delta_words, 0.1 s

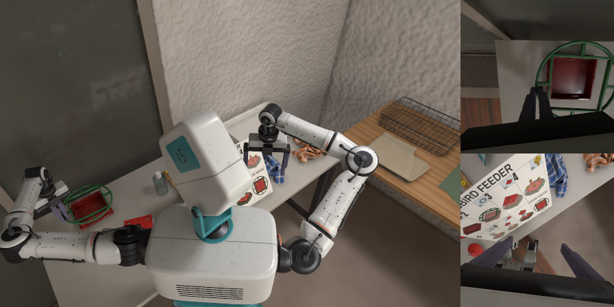R 128 821 766, 0 100 0, 100 0 -6, 128. L -695 1041 706, -1 100 0, 66 1 75, 8. Base. Camera 1120, 0 69 72, 100 0 0

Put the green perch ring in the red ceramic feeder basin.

R right 0 L left 1 down 14 away 5 ccw 2 close 8 B500500500
